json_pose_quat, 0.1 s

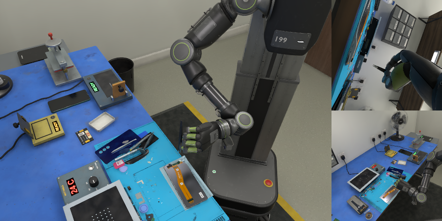R 414 -280 863, 6 -98 -21, 93 -2 36, 0, tips 17 43 98, 23 56 95, 7 50 61, -12 48 55, -26 45 51. Camera 934 -178 1502, -70 -19 -69, -26 97 -1
{"arm": {"position": [0.414, -0.280, 0.863], "rotation": [0.532, 0.630, 0.454, -0.338], "gripper": 0.000, "thumb": [0.017, 0.043, 0.098], "index": [0.023, 0.056, 0.095], "middle": [0.007, 0.050, 0.061], "ring": [-0.012, 0.048, 0.055], "little": [-0.026, 0.045, 0.051]}}

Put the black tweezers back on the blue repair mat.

{"arm": {"position": [0.411, -0.286, 0.861], "rotation": [0.481, 0.688, 0.452, -0.303], "thumb": [0.020, 0.056, 0.089], "index": [0.025, 0.043, 0.083], "ring": [-0.012, 0.048, 0.056], "little": [-0.026, 0.046, 0.052]}}
